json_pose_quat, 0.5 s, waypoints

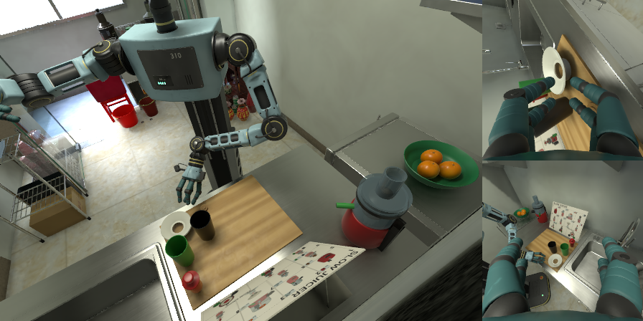R 526 -275 556, 17 88 -45, 97 -23 -10, 112, tips 19 -66 131, 19 66 131, -19 66 131, -19 -66 131. L 376 9 79, 81 -18 -55, -54 13 -83, 21, tips 19 18 131, 19 -19 131, -19 -19 131, -19 19 131. Base. Camera 828 372 825, -66 -18 -73, -13 98 -12
{"right": {"position": [0.526, -0.275, 0.556], "rotation": [0.357, -0.685, -0.506, -0.385], "gripper": 0.112, "thumb": [0.019, -0.066, 0.131], "index": [0.019, 0.066, 0.131], "middle": [-0.019, 0.066, 0.131], "ring": [-0.019, -0.066, 0.131]}, "left": {"position": [0.376, 0.009, 0.079], "rotation": [0.298, -0.548, 0.690, -0.366], "gripper": 0.021, "thumb": [0.019, 0.018, 0.131], "index": [0.019, -0.019, 0.131], "middle": [-0.019, -0.019, 0.131], "ring": [-0.019, 0.019, 0.131]}, "base": [0.000, 0.000, 0.000]}

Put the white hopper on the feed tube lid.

{"right": {"position": [0.526, -0.274, 0.556], "rotation": [0.357, -0.685, -0.506, -0.384]}, "left": {"position": [0.422, -0.005, 0.044], "rotation": [0.295, -0.550, 0.688, -0.370], "thumb": [0.019, 0.019, 0.132], "ring": [-0.019, 0.018, 0.131]}}
